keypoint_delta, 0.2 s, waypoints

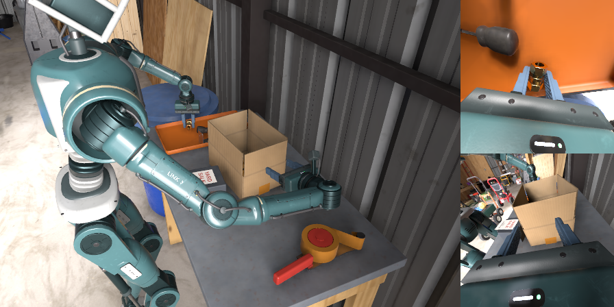R 148 638 858, -50 19 84, 86 1 51, 70. L -203 809 1433, 0 100 1, -100 0 2, 31. Base. Camera 1609, 0 56 83, 100 1 0

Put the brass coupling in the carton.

R500500501 L500500500531500500470500501 B500500500
